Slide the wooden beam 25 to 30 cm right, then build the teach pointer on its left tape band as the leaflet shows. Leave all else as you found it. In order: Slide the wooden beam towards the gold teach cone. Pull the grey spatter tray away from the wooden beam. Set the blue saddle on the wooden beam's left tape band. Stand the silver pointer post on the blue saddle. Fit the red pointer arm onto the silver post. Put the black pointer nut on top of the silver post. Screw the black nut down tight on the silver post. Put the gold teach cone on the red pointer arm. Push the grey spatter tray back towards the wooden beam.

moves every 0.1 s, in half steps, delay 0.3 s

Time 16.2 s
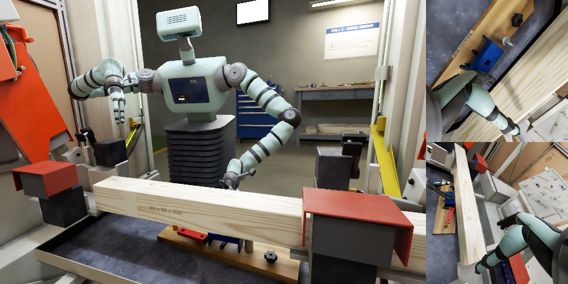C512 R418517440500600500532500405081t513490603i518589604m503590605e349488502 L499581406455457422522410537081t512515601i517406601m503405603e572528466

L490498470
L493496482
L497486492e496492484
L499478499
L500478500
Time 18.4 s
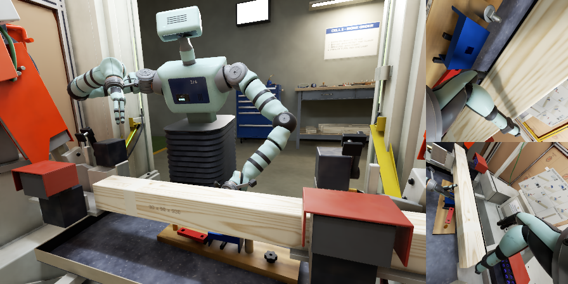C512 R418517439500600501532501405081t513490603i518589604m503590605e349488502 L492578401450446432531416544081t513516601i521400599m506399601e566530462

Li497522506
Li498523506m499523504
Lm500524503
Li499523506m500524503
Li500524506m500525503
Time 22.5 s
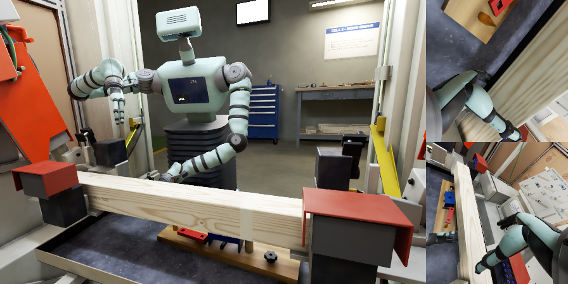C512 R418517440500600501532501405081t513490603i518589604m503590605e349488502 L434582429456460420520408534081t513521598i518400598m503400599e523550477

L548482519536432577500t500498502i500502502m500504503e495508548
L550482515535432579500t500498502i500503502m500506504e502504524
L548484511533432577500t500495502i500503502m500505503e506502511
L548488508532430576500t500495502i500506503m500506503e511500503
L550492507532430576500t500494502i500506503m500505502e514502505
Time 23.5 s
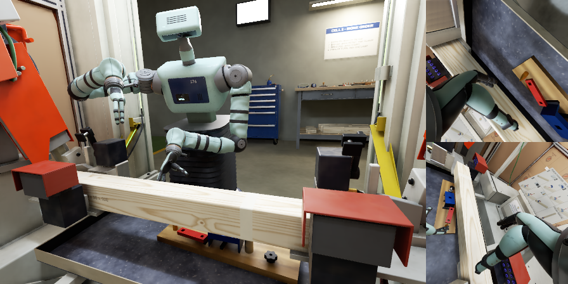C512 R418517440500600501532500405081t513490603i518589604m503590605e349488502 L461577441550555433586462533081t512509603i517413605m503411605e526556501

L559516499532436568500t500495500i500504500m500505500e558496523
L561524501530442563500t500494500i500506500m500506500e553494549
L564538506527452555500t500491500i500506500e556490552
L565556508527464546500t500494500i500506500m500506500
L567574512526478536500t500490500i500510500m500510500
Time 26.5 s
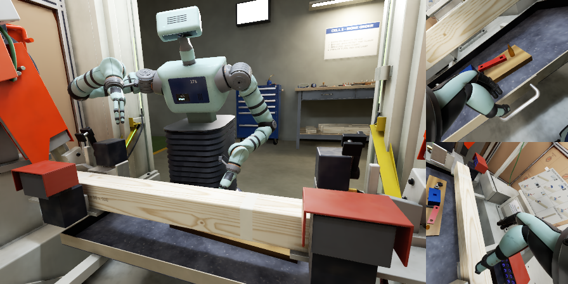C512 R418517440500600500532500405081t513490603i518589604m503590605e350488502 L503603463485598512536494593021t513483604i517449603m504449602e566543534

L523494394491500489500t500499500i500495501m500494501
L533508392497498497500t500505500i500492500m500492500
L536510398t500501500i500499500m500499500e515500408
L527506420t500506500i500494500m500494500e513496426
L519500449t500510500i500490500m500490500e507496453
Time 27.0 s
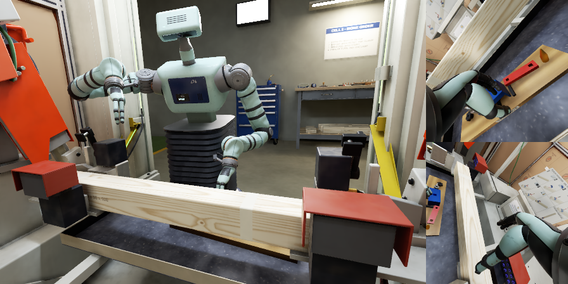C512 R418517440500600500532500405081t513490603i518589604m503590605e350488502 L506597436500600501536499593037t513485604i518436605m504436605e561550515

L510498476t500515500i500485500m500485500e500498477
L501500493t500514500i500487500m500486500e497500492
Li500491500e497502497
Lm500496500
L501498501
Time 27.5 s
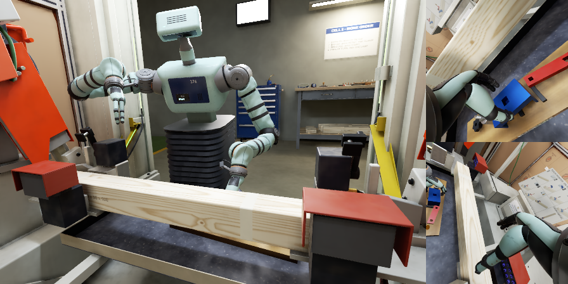C512 R418517440500600500532500405081t513490603i518589604m503590605e349488502 L510598423500600500536500593067t512500605i518420605m504420605e563549504

hold
hold
L501510499499500499500i500501500
L503524497t500497500i500503500m500503500
L501530499t500495500i500505500m500505500
L500528500t500496500i500502500m500502500
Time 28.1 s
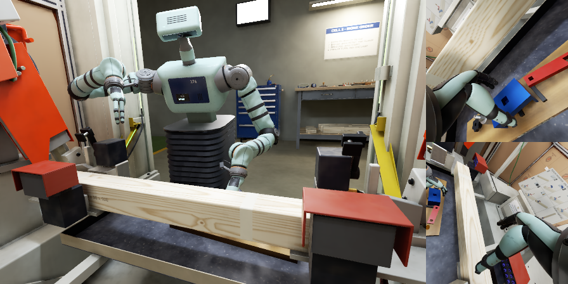C512 R418517440500600500532500405081t513490603i518589604m503590605e349488502 L511600423500600500536500593076t512505604i518416605m503417605e562549504

L501516501t500490501i500506501m500504500
L501502501t500497500i500504500m500505500
Lt500493500i500509500m500510500
Lt500499500i500501500m500501500
Lt500490500i500505500m500503500
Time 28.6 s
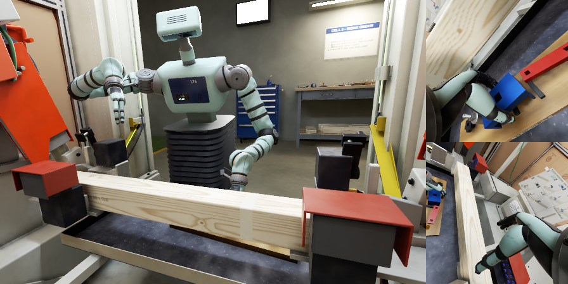C512 R418517440500600500532500405081t513490603i518589604m503590605e349488502 L511606422500600500536500593061t513496605i518424606m504422605e561550504

Lt501484499i500509500m500504500
Lt501481497i500512499m500507499
L500494500t501482497i499512499m500507499
L500482500t501482497i499513499m500508499
L500462503
L503434511
L509408517500496500500
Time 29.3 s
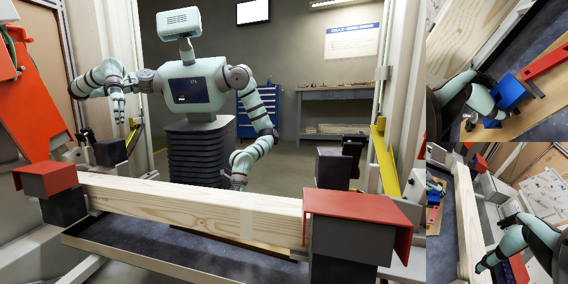C512 R418517440500600500532500405081t513490603i518589604m503590605e349488502 L511606422501600500536500593051t513491605i518428606m504427605e561550504

L511394508500484500500
L514390491500470500500
L517390472500454500500
L518392456500440500500
L518396447499434499500
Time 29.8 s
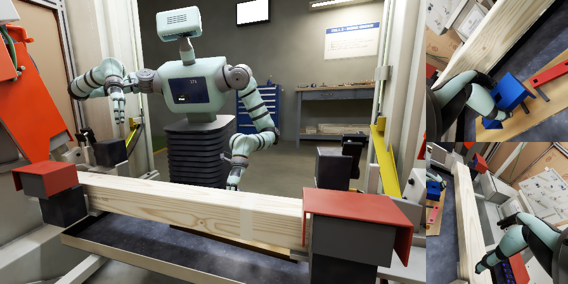C512 R418517440500600500532500405081t513490603i518589604m503590605e349488502 L513584424500600500528500596051t513491604i517428606m503428605e561550506

L516400443500432497500e387508409
L513410438501430499500e407488392
L512422431499428499500e413472392
L509444422499426499500e411462399
L505470415500424497500e417452405
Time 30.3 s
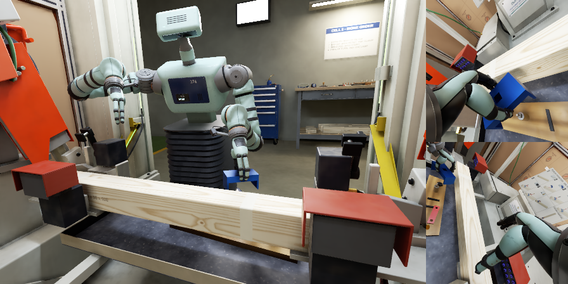C512 R418517440500600500532501405081t513490603i518589604m503590605e349488502 L517560412500600500477500597051t513492604i517428606m503428605e540555492

L499496409500426497500e435444412
L495512411499432499500t500481498i500512499e452438417
L498512434496450499500
L500506460496470499500
L500502483497486500500
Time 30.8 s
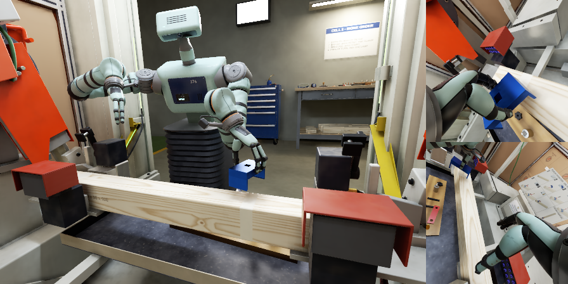C512 R418517440500600500532500405081t513490603i518589604m503590605e349488502 L519550387500600502416499554051t513491604i517428606m503428605e515540461

L503502497
hold
hold
hold
L496502501503500497500
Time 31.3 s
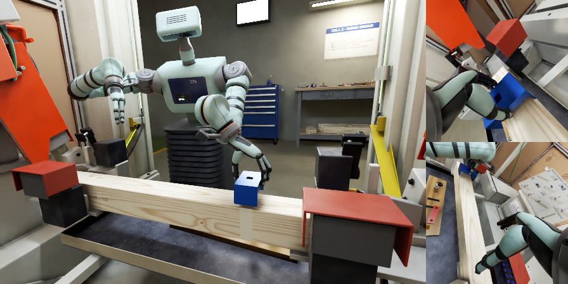C512 R418517440500600500532500405081t513490603i518589604m503590605e349488502 L519554380500600501407500536051t512492605i518428606m503428605e513536457

L492510503506502497500
L494516503
L500520503
L500522503
L500520503
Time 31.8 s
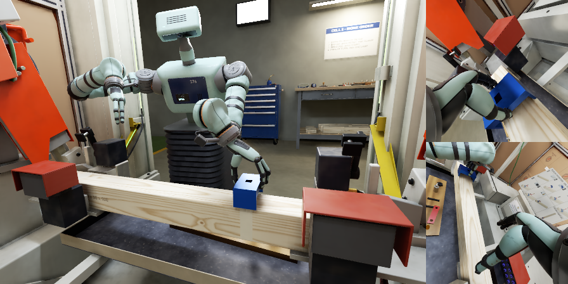C512 R418517440500600500532500405081t513490603i518589604m503590605e349488502 L518557380502600503407501537051t512492605i518428606m503428605e513536457

L501518501
L501514501
L500506503
hold
hold
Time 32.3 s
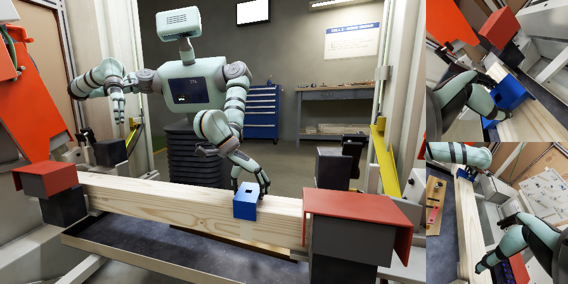C512 R418517440500600500532500405081t513490603i518589604m503590605e349488502 L518563380502600503407501537051t512492605i518428606m503428605e515537458

Lt501486498i500509499m500505499
Lt500495500i500503500m500502500
L500494500t500501500i500499500m500499500
L500490503
L500480506500502500500m500499500
L506470514500508500500t500501500i500499500
L518468548499530501500t500504500i500497500m500497500e532536539
L529474582499552501500t501499500i500502500m500503500e563562576
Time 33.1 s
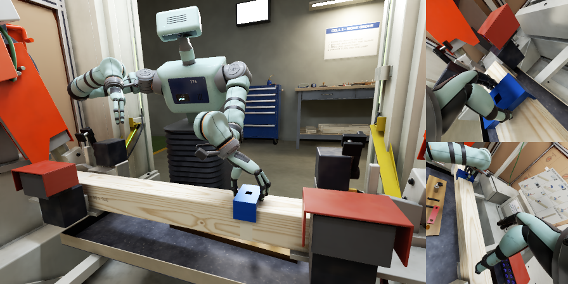C512 R418517440500600500532500405081t513490603i518589604m503590605e349488502 L518563380502600503407500537054t512493605i518427605m503426605e515538458

L535486599499566501500t501493500i500505500m500503500e586564595
L535500601499576501500t501499500i500501500m500502500e609550603
L528526586499582501500t500497500i500504500m500504500e637526600
L519554566501584501500t500496500m500503500e658498590
L510582547503588503500t500499500i500502500m500502500
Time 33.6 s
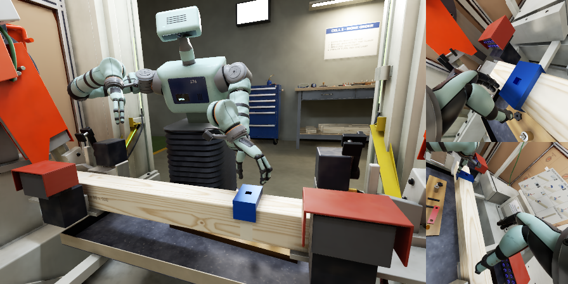C512 R418517440500600500532500405081t513490603i518589604m503590605e349488502 L524557398501600500431501572050t513491605i518429605m503428605e533551479

L503602534503590503500t500498500i500502500m500501500
L502610524503588503500t501491499i500507499m500504499
L502606518500580503500t500498500i500502500m500501500
L502576513500560503500t500502500i500499500m500501500
L504544507500538503500
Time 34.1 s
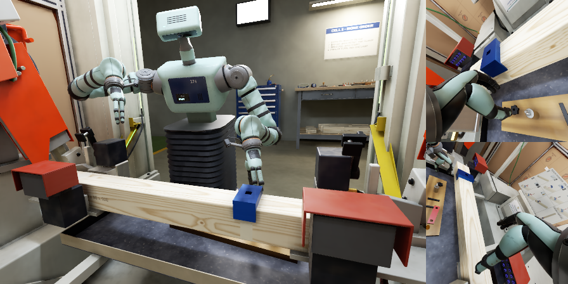C512 R418517440500600500532500405081t513490603i518589604m503590605e349488502 L527578412501600500506500600045t513489605i518431605m503431605e572543497

L504520504500518503500
L503506503
L500500503
hold
L500498500
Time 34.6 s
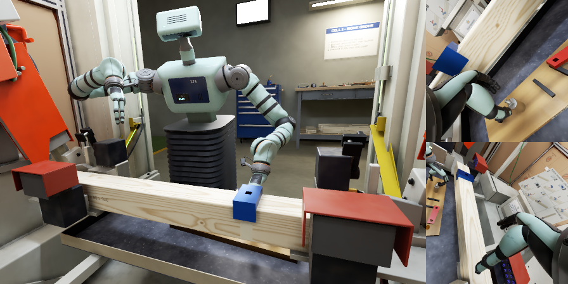C512 R418517440500600500532500405081t513490603i518589604m503590605e349488502 L528593414500600500545500589044t513489605i518432605m503432605e579537495

hold
hold
hold
L499508501
L499522501t500497500i500503500m500503500
L500538500i500502500m500501500
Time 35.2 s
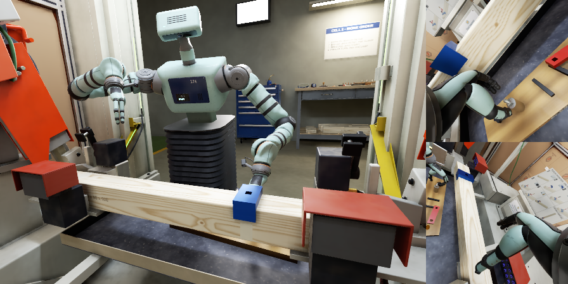C512 R418517440500600500532500405081t513490603i518589604m503590605e349488502 L528594414500600500545500589044t513489605i518432605m503432605e579537495

L500548500t500492499i500505500m500503500
L500540503t500499500i500501500m501500500
L500526503t500495500i500504500m500503500
L500512503499500499500t500499500i500502500
Lt500493500i500508500m500508500
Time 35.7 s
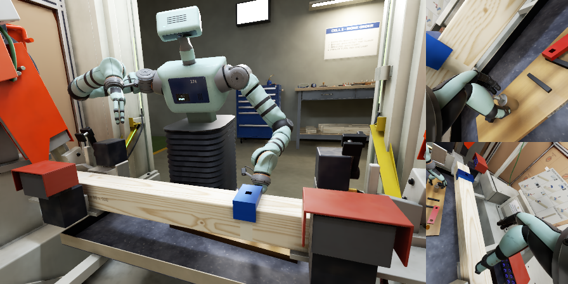C512 R418517440500600500532501405081t513490603i518589604m503590605e349488502 L528604414500600500545500589036t513484604i518436605m503435605e575540495

Lt500496500i500505500m500510500
L500496500t500496500i500505500m500505500
Lt500496500i500505500m500505500
Lt500496500m500499500
Lt500497499i500502499m500502499
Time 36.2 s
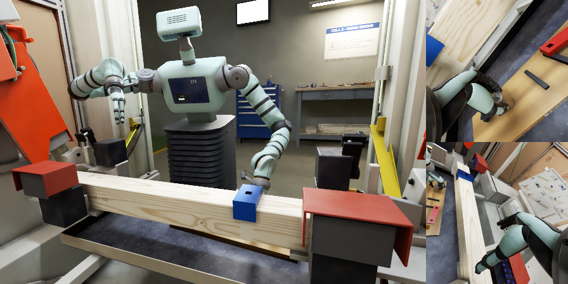C512 R418517440500600500532500405081t513490603i518589604m503590605e349488502 L527606414500600500545500589024t513479604i517442605m503443605e575541495

Lt501492497i500505498m500504498
Lt501488496i500508497m500506498
Lt501491498i500506499m500504499
L499486501t500491498i500506499m500505499
L500472500
L501454499t500490498i499507498
R500496503 L499436496t501489497i499507498m501506498
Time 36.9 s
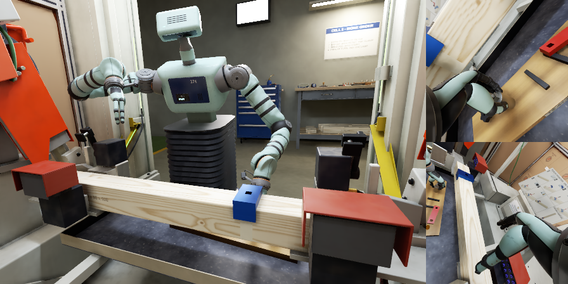C512 R418517440500600500532501405081t513490603i518589604m503590605e349488502 L527606414500600500545500589020t513477604i518445605m503444605e575541495

L496414487t501487497i499508498
L496396482500498500500t501485496i500509497
L496386479500496500500t501484495m500506498
L494382477500496500500
L494384477
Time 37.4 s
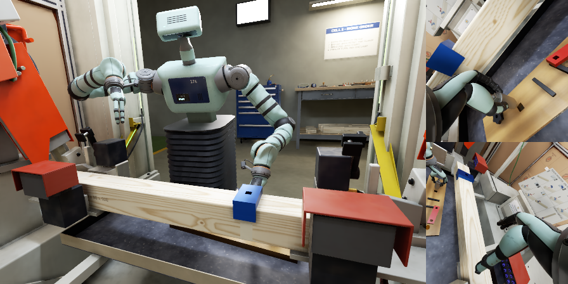C512 R418517440500600500532500405081t513490603i518589604m503590605e349488502 L527590412500600499544500590019t513477604i518446605m504445605e580535492

L494386475500496500500
L493390468
L490398462500496500500e495462436
L485410452500496500500e482468429
L480424438501496501500
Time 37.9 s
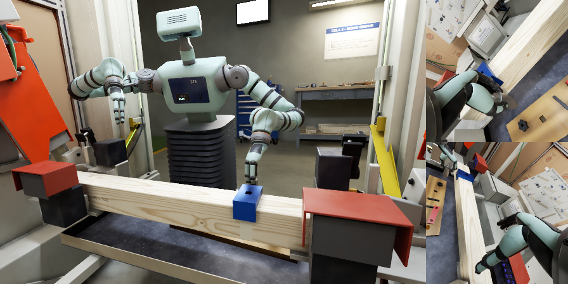C512 R418517440500600500532501405081t513490603i518589604m503590605e349488502 L526560405501600499541500591018t513476604i518446605m503444606e585524479

L475444425500496500500
L474458424497496500500
L478472442
L487482465499498501500
L494492483
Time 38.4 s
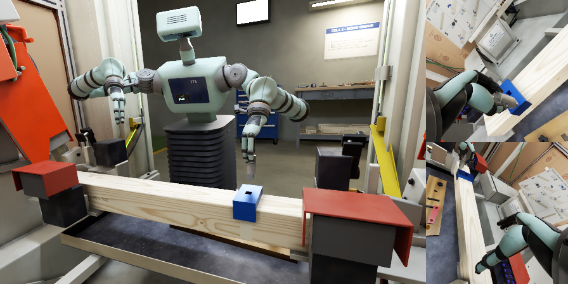C512 R418517440500600501532501405081t513490603i518589604m503590605e349488502 L520541388501600500538500593018t513476604i518446605m503444606e577517460

L500500494
L501502499
hold
hold
L500496503
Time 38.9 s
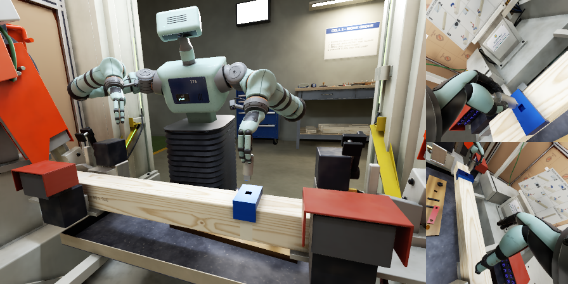C512 R418517440500600500532500405081t513490603i518589604m503590605e349488502 L518539380500600500536500593018t513476604i518446605m503444606e573516456

hold
hold
Lt501486496i499509497m501507497
hold
hold
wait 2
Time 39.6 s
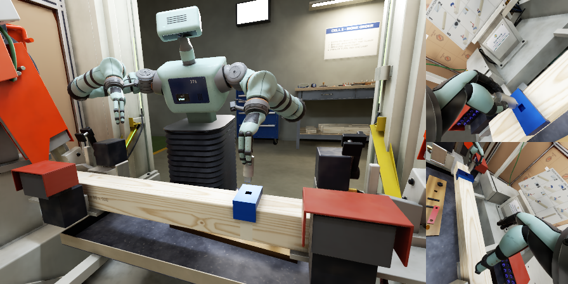C512 R418517440500600500532501405081t513490603i518589604m503590605e349488502 L518539380500600500536500593019t513476604i518446605m504444605e573516456

hold
L499492501
hold
L500494503
hold
L500498503
L499510504499500496500
L497522506497500494500
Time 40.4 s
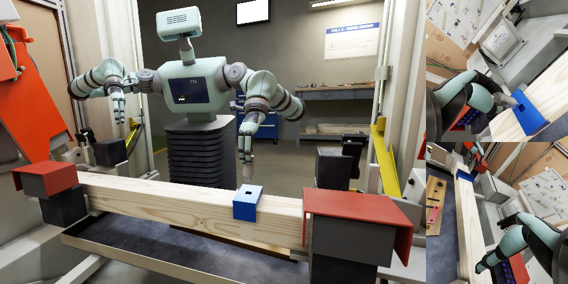C512 R418517440500600500532501405081t513490603i518589604m503590605e349488502 L518539380500600500536500593019t513477604i518446605m504445605e573516456

L497526506497500494500
L497526506497500494500
L499522504
L499516504
L500508503
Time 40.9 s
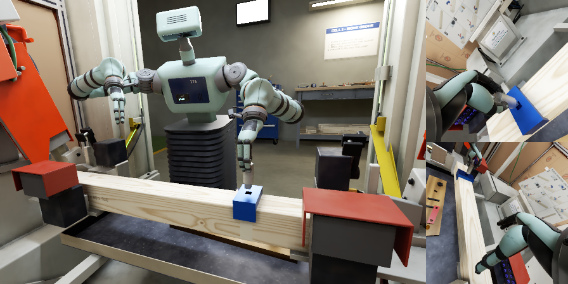C512 R418517440500600500532501405081t513490603i518589604m503590605e349488502 L518546381504600498536501593019t513477604i518446605m504445605e572519458

hold
hold
hold
L500496503
hold
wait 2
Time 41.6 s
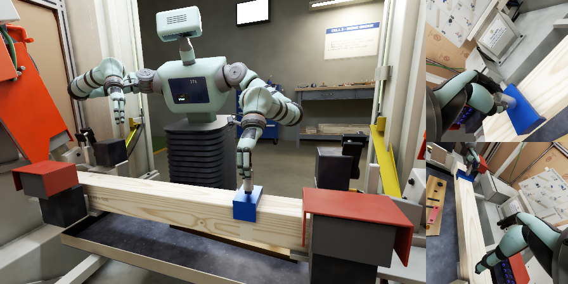C512 R418517440500600500532501405081t513490603i518589604m503590605e349488502 L518549381505600498536501593019t513477604i518446605m504445605e572521459

L499500501
L500506503
L500508503
L501508501
L500504503
Lt502484495
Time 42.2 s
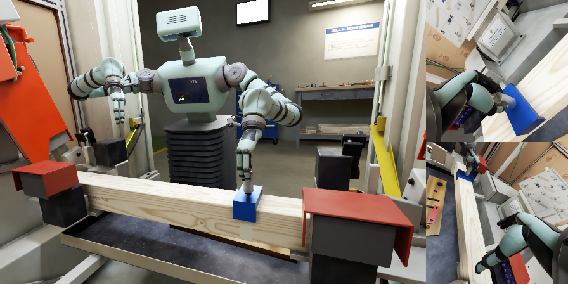C512 R418517440500600500532501405081t513490603i518589604m503590605e349488502 L518551381505600498537501593019t513477604i518446605m504445605e572522459

hold
hold
Lt501492498i499504499m500504499
L499498501t500501500i500501500m500501500e490508499
Li500499500m500499500
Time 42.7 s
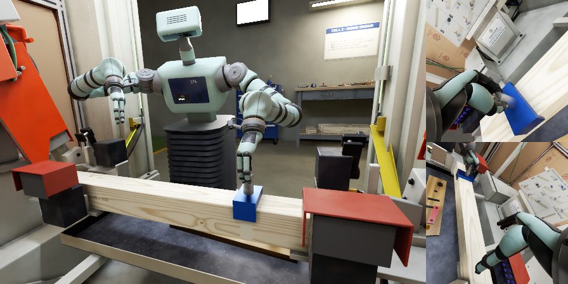C512 R418517440500600500532500405081t513490603i518589604m503590605e349488502 L518552381505600497536501593018t513476604i518446605m504445605e572522460

L500494503t500501500i500498500m500498500
L500480503t500501500i500497500m500497500
L499462504t500502500i500497500m500497500
L492442514500504500500t500509500i500492500m500492500
L482430530501508501500t500503500i500497500m500498500
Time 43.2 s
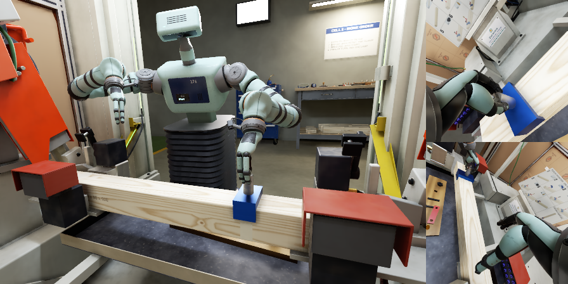C512 R418517440500600501532501405081t513490603i518589604m503590605e349488502 L518551381505600498536501593023t513479604i518444605m504442606e571522459

L464444560503514503500t500506500i500493500m500495500
L446468587504518504500t500501500i500498500m500499500
L439498591504518504500t500506500i500493500m500494500
L443522584503516503500
L446548576503512503500e483546523
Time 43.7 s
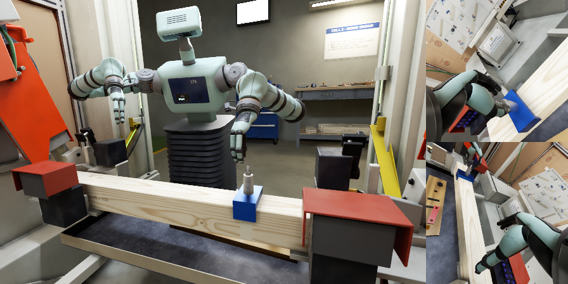C512 R418517440500600500532500405081t513490603i518589604m503590605e349488502 L512538391503600498544501590035t513485604i518437605m504436606e575517459

L447566568503508503500e473558530
L450580563501506501500e471562536
L451588561
L453590560
L451590559501502501500
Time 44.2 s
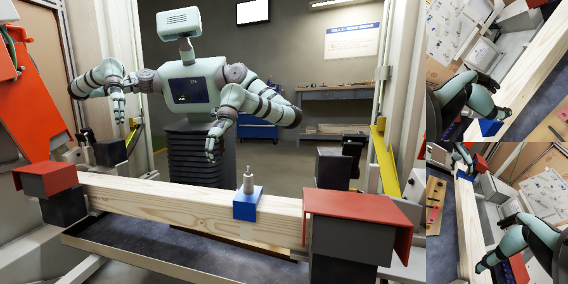C512 R418517440500600500532500405081t513490603i518589604m503590605e349488502 L496550411501600499554500584046t513490604i518431605m504431606e571529466

L451592559
L454592559500502500500
L457594556499504501500
L460596550
L472596534
